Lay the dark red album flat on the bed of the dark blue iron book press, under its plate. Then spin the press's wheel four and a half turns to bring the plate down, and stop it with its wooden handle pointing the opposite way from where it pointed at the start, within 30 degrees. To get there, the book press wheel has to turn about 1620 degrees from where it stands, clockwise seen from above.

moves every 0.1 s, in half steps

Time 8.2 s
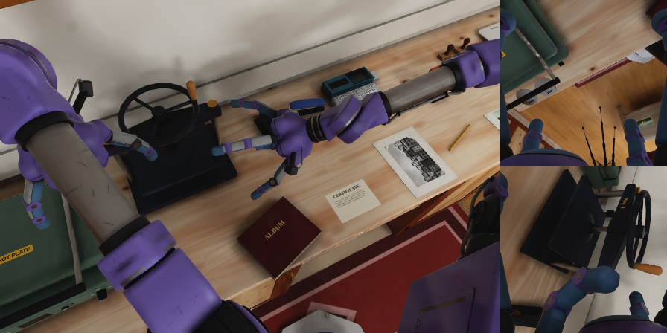C559 R496676364418556507478455587196t500383676i640500661m500622673r526500613 L428636319500600501577500563195t500610679i610500679m500390679r390500679

R529556516496508481500
R534562510496506478500
R540568503495506476500
R544570495493502473500
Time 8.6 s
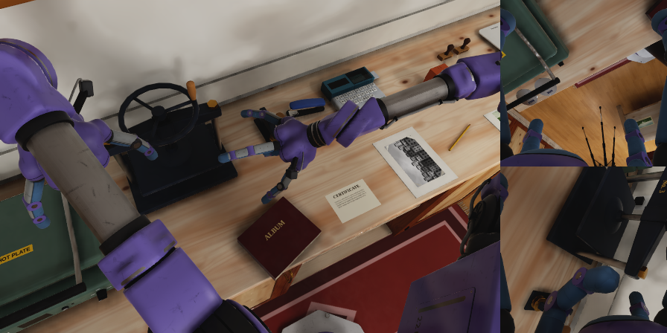C559 R503689366427568510476462589196t500383676i640500661m500622673r526500613 L428636319500600501577500563195t500610679i610500679m500390679r390500679

R547570486491498472500
R551570478491494472500
R551568472491492472500
R551562465490488473500
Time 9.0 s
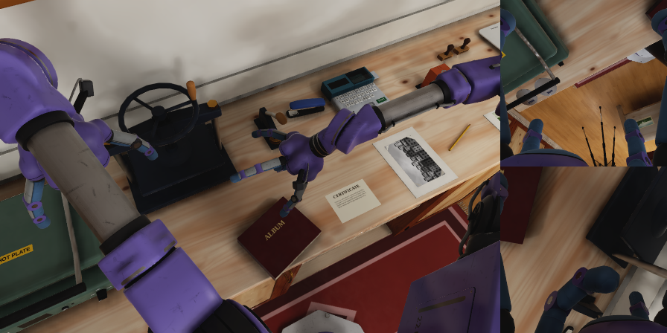C559 R514705362442581503466473590196t500383676i640500661m500622673r526500613 L428636319500600501577500563195t500610679i610500679m500390679r390500679

R549556459488484474500
R547550456488482477500
R544544455489480478500
R541536455489480481500
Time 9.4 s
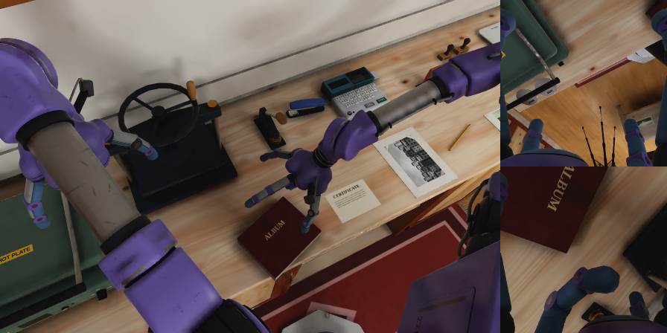C559 R523715353455589491453485587196t500383676i640500661m500622673r526500613 L428636319500600501577500563195t500610679i610500679m500390679r390500679

R538530457488480484500
R533526461489480488500
R527520465490482490500
R521514472491486492500
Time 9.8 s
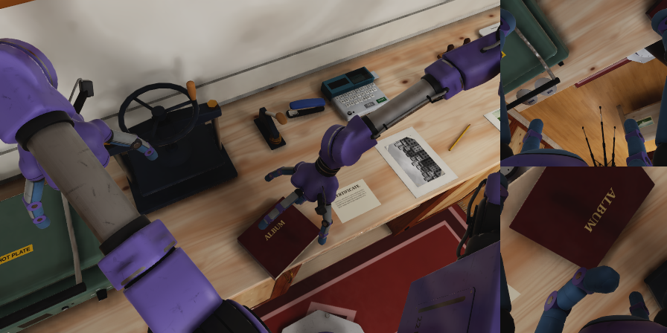C559 R531722343468592477439498579196t500383676i640500661m500622673r526500613 L428636319500600501577500563195t500610679i610500679m500390679r390500679

R517510480494488495500
R512508486496492495500
R507504492498496497500
R502500496499498498500
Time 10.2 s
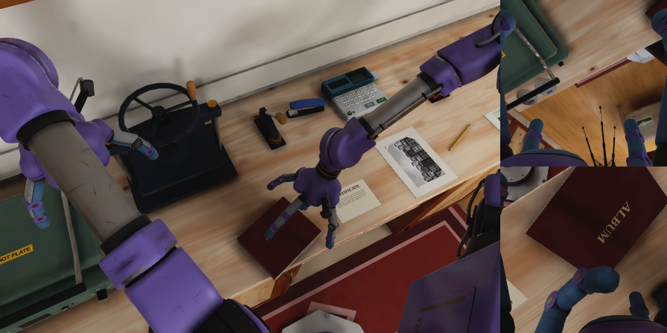C559 R534724339472592473434502575196t500383676i640500661m500622673r526500613 L428636319500600501577500563195t500610679i610500679m500390679r390500679

hold
hold
hold
R505504506
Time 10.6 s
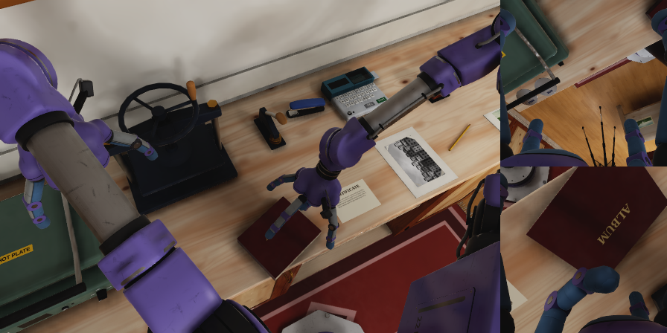C559 R534724339473592472434503575196t500383676i640500661m500622673r526500613 L428636319500600501577500563195t500610679i610500679m500390679r390500679

R509508513
R509510513
R508510511
R507510510
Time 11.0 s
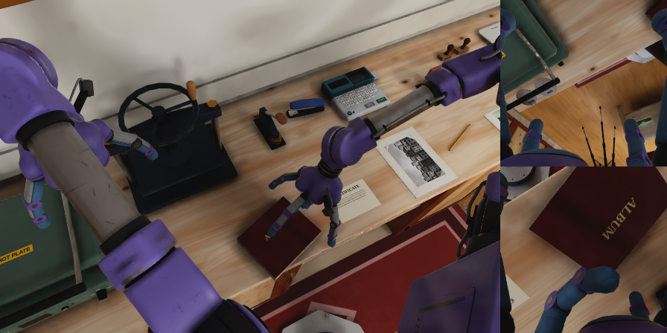C559 R536726342472592472433503575196t500383676i640500661m500622673r526500613 L428636319500600501577499563195t500610679i610500679m500390679r390500679

R507510510
R505510506
R503510500
R502510496500500500500
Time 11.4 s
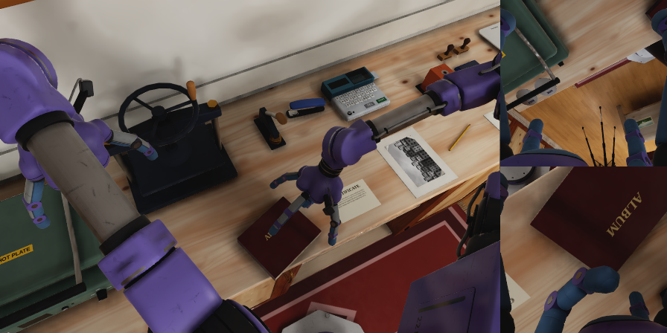C559 R537728343472592472434503575196t500383676i640500661m500622673r526500613 L428636319500600501577500563195t500610679i610500679m500390679r390500679

R500508493
R497508490
R496510488500500500500
R493510488
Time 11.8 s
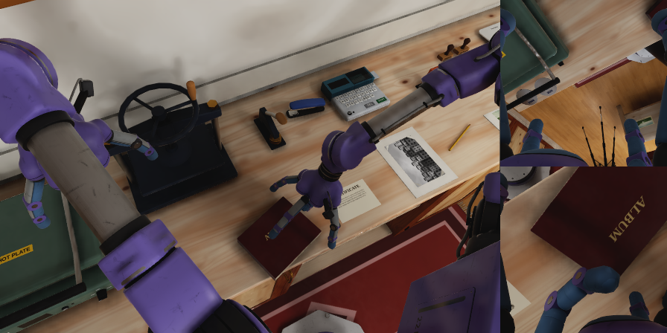C559 R537730341472592472434503575196t500383676i640500661m500622673r526500613 L428636319500600501577500563195t500610679i610500679m500390679r390500679

R495510489
R496516491
R500522493
R502522499
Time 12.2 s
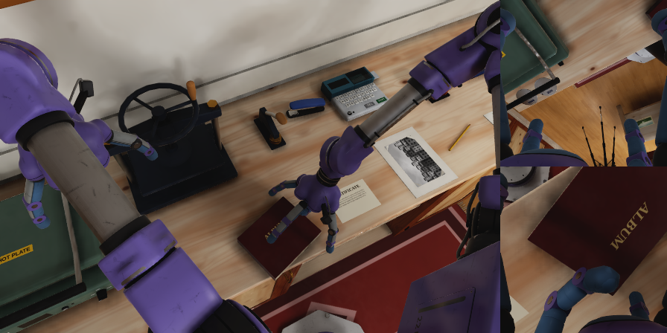C559 R536733339472592472434503575196t500383676i640500661m500622673r526500613 L428636319500600501577500563195t500610679i610500679m500390679r390500679

R503520500
R503516500
R503512500
R500506500
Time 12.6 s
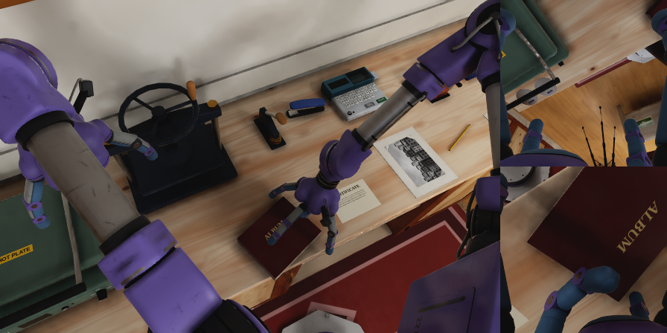C559 R536737339472592472434503575196t500383676i640500661m500622673r526500613 L428636319500600501577500563195t500610679i610500679m500390679r390500679

R500502500
hold
hold
Rt500509502m500491505
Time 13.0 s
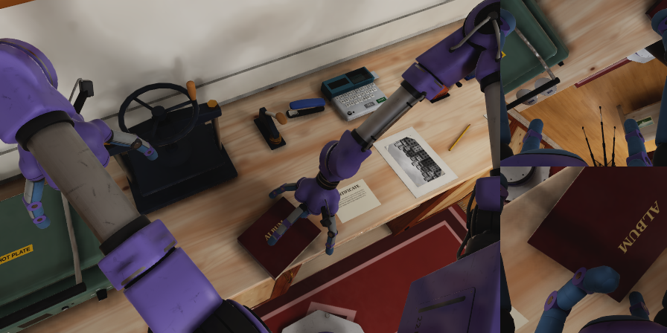C559 R537737339472592472434503575196t500383676i640500661m500622673r526500613 L428636319500600501577500563195t500610679i610500679m500390679r390500679

Rt500522508m500485507
Rt500528508m500484507
Rt500526507m500483506
Rt500525504m500483505
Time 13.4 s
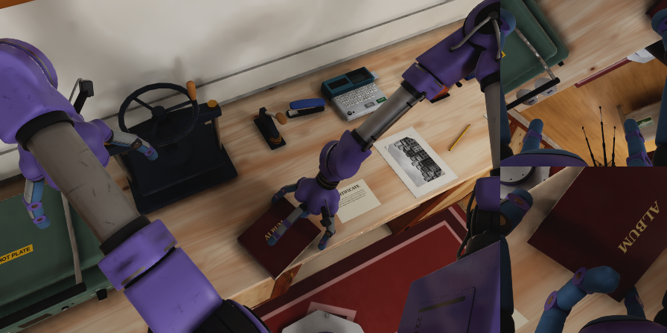C559 R536737339472592472434503575174t500412685i640500661m500605680r526500613 L428636319500600501577500563195t500610679i610500679m500390679r390500679

Rt500522503m500483505
Rt500522502m500483504
Rt500522501m500483504
Rt500523500m500482504
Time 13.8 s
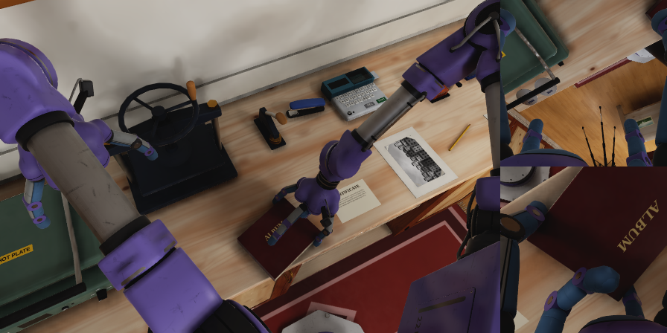C559 R537737339472592472434503575156t500427688i640500661m500602682r526500613 L428636319500600501577500563195t500610679i610500679m500390679r390500679

Rm500480505
Rt500519500m500477505
Rm500475505
Rt500517499
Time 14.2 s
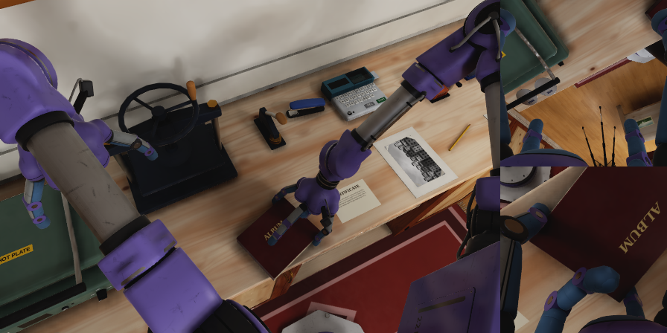C559 R537737339472592471434503575156t500430689i640500661m500605681r526500613 L428636319500600501577500563195t500610679i610500679m500390679r390500679

R501502504496500505500
R501502504493500510500
R502502503493502510500
R501502502494500509500
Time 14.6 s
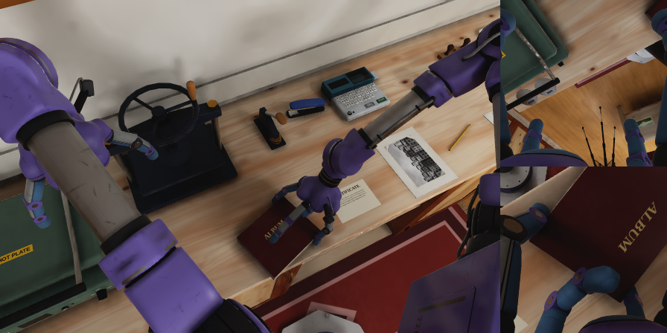C559 R537737339468589468434503575155t500430689i640500661m500604681r526500613 L428636319500600501577500563195t500610679i610500679m500390679r390500679

R497502500496500508500
R496502501498502507500
R493502500499502506500
R491500502499504506500
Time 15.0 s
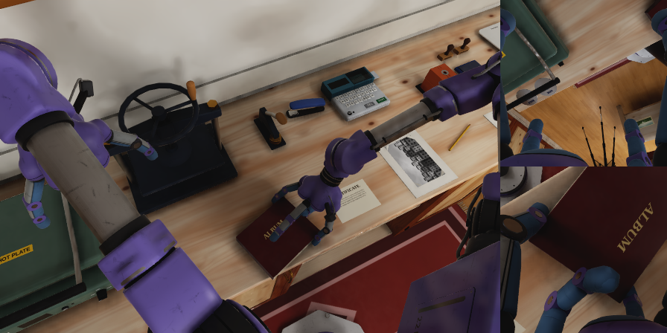C559 R536737339465587466434503575155t500429689i640500661m499604681r526500613 L428636319500600501577499563195t500610679i610500679m500390679r390500679

R490500503499504506500
hold
R493500500502502503500
hold
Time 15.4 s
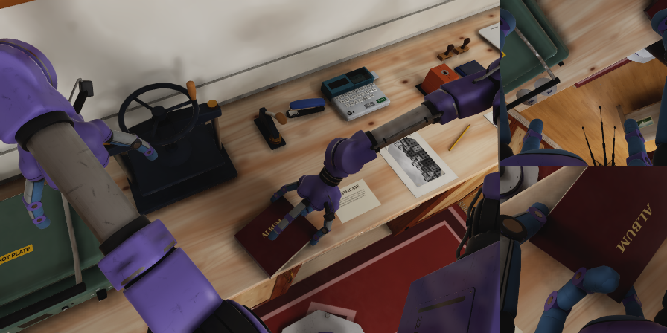C559 R535737340463586466435502576155t500429689i640500661m498604681r526500613 L428636319500600501577500563195t500610679i610500679m500390679r390500679

hold
hold
hold
R496500501502502503500
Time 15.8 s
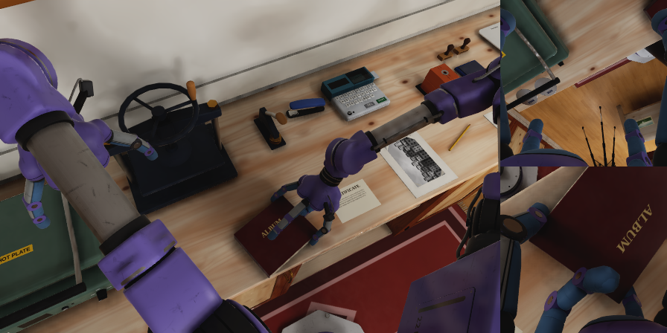C559 R535737340462586466435502576155t500429689i640500661m498604681r526500613 L428636319500600501577500563195t500610679i610500679m500390679r390500679

R492498503505502504500
R485496506505506506500
R477496509505508511500
R474496509504510512500
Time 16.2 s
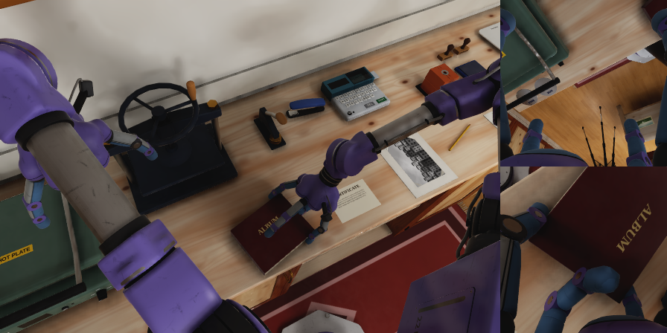C559 R532736341458585470438497578155t500429689i640500661m499604681r526500613 L428636319500600501577500563195t500610679i610500679m500390679r390500679

R476496508505512514500
R474496509505512514500
R476496508503512515500
R476498508503512515500
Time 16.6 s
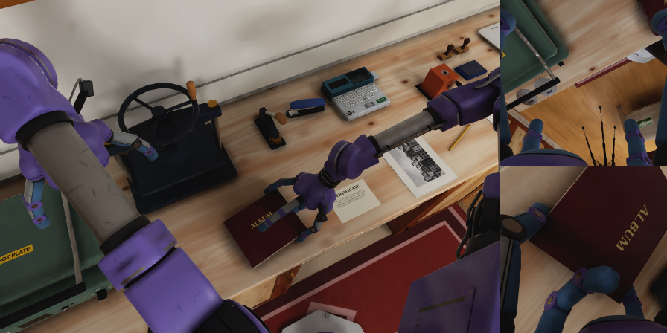C559 R527735343449582475445491583155t500429689i640500661m498604681r526500613 L428636319500600501577500563195t500610679i610500679m500390679r390500679

R476496505502512516500
R481498504502510513500
R485498503501508512500
R486498505503506508500
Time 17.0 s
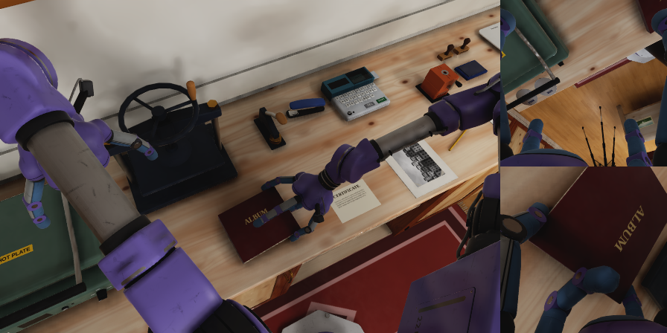C559 R523735344442578479451486586155t500429689i640500661m498604681r526500613 L428636319500600501577500563195t500610679i610500679m500390679r390500679

R486500505505508506500
R484498502504508505500
R481498501505510504500
R477498502506512505500
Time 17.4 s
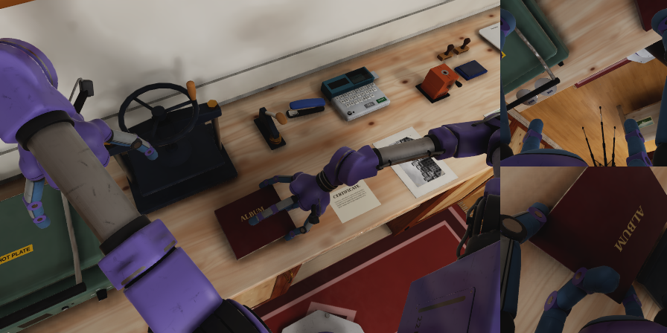C559 R520734345439578484455484588155t500429689i640500661m498604681r526500613 L428636319500600501577500563195t500610679i610500679m500390679r390500679

R477496502506512505500
R477496502508512504500
R472498503508514504500
R470498502506516505500
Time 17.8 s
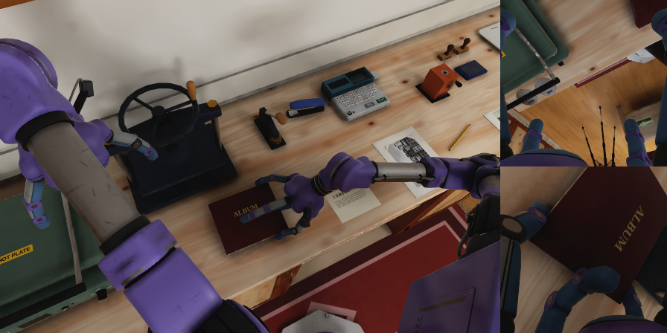C559 R515734346437577491463480591155t500429689i640500661m498604681r526500613 L428636319500600501577500563195t500610679i610500679m500390679r390500679

R471498504505516504500
R468498506507516502500
R465498506507516502500
R462498506507516502500
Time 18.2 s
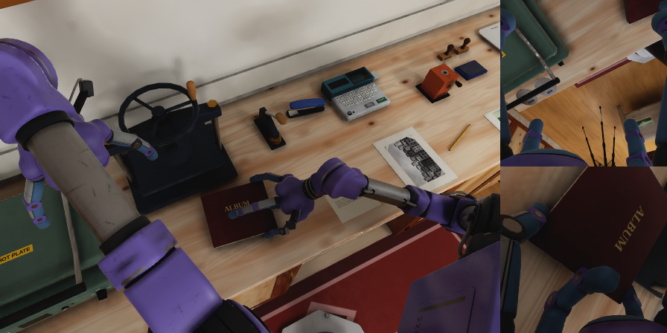C559 R509733347436577499471477593155t500429689i640500661m498604681r526500613 L428636319500600501577500563195t500610679i610500679m500390679r390500679

R456498508506516501500
R450498509504516502500
R445498510503516500500
R443498510503516500500
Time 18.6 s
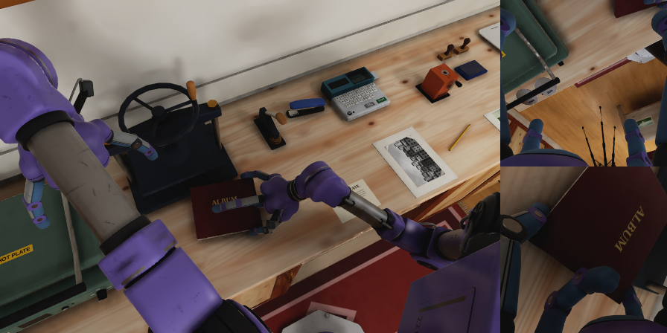C559 R498733349437577507482477596155t500429689i640500661m498604681r526500613 L428636319500600501577500563195t500610679i610500679m500390679r390500679

R439500512501512502500
R441500514501510502500
R447500516500508503500
R453500514495504504500
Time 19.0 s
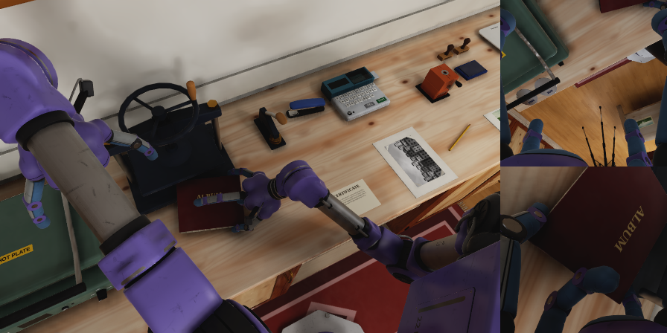C559 R486733352437577509488479597155t500429689i640500661m498604681r526500613 L428636319500600501577500563195t500610679i610500679m500390679r390500679

R463502514492502503500
R469502512491502504500
R480502510491502504500
R490502507494502505500
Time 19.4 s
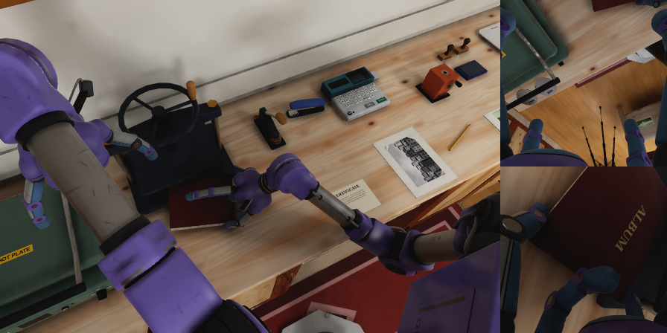C559 R480734354436576503488486598155t500429689i640500661m499604681r526500613 L428636319500600501577500563195t500610679i610500679m500390679r390500679

R498500504495502504500
hold
hold
R500500500500500500500t500507500m500493503
Rt500477496m500516494
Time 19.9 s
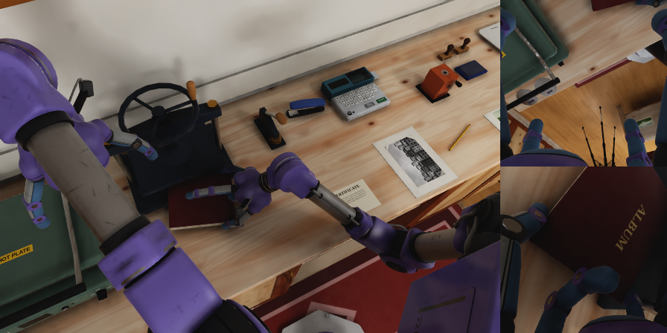C559 R480734354435576503489487598155t500429689i640500661m500604681r526500613 L428636319500600501577500563195t500610679i610500679m500390679r390500679

Rt500473496m500516494
Rt500473495m500516493
Rt500474492m500514493
Rt500474490m500510494
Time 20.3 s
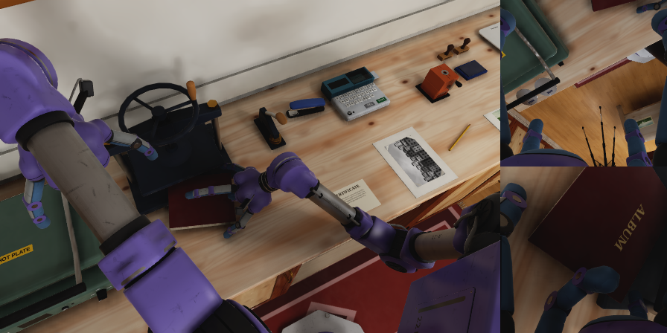C559 R480734355435576503489487599196t500400684i640500661m500621675r526500613 L428636319500600501577500563195t500610679i610500679m500390679r390500679

Rt500475488m500507495
Rt500476486m500505496
Rt500480486m500507495
Rt500484487m500508494
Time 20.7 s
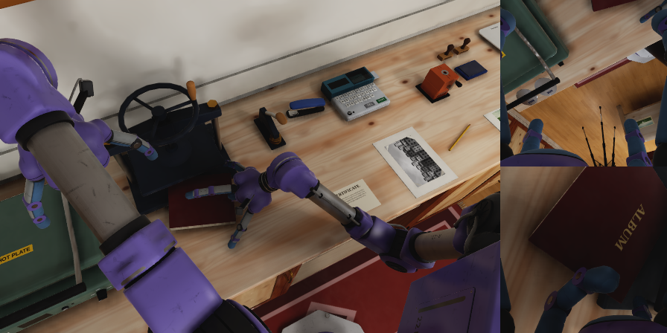C559 R480734355435576503489487599196t500363666i640500661m500631668r526500613 L428636319500600501577500563195t500610679i610500679m500390679r390500679

Rt500489490m500508494
Rm500506495
R503500498t500497497
R521494485498496501500m500502498
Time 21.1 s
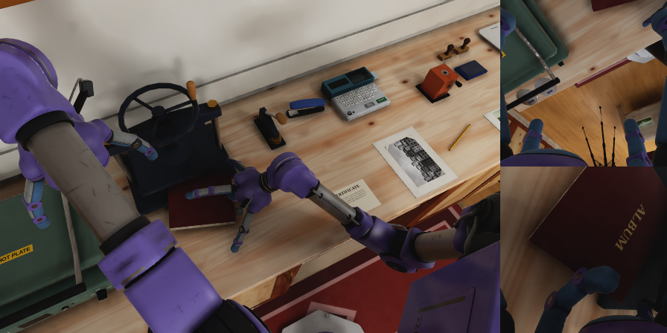C559 R480734354435576503489487599196t500353656i640500661m500639662r526500613 L428636319500600501577500563195t500610679i610500679m500390679r390500679

R542488469497492502500t500501500
R554484448495488504500
R554484428494482505500t500502501
R545486412491476504500t500504502
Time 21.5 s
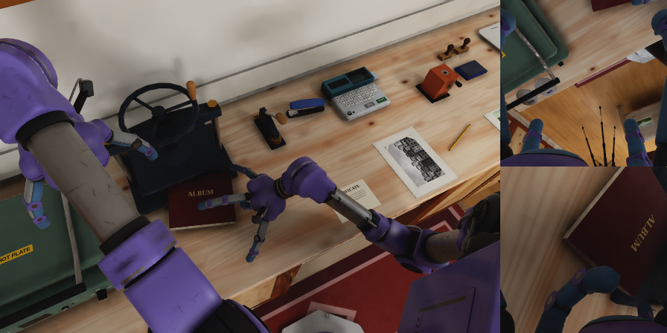C559 R490731344433574495481489598196t500354656i640500661m500640661r526500613 L428636319500600501577499563195t500610679i610500679m500390679r390500679

R535490402488472504500
R525492399488470504500t500503501
R521496397487468502500
R518502400485468503500
